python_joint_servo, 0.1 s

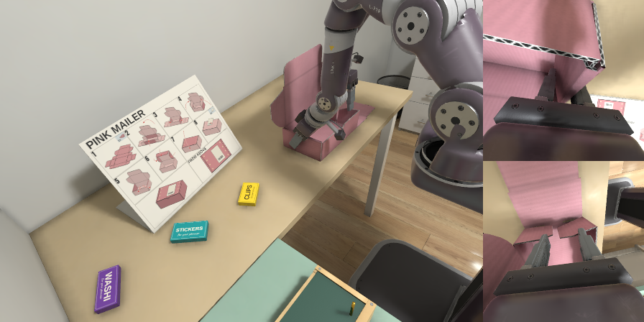R joints -10 43 12 94 1 38 -83, 454 -114 82, -11 -1 -99, -99 -3 11, 55. L joints -16 44 19 113 19 -27 -1, 485 97 40, 52 0 -85, -3 100 -2, 31. Torso joints 697. Base. Camera 11 692 605, 62 -46 -64, -68 -72 -15
right.servo_j([-0.182, 0.758, 0.206, 1.635, 0.022, 0.659, -1.442])
right.gripper.move(0.055)
left.servo_j([-0.286, 0.765, 0.324, 1.968, 0.337, -0.465, -0.019])
left.gripper.move(0.031)
torso.move(0.697)
base.move(0.000, 0.000, 0.000)

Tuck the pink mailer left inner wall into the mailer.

right.servo_j([-0.180, 0.778, 0.214, 1.629, 0.023, 0.643, -1.445])
right.gripper.move(0.057)
left.servo_j([-0.271, 0.779, 0.325, 1.960, 0.349, -0.471, -0.044])
left.gripper.move(0.007)
torso.move(0.695)
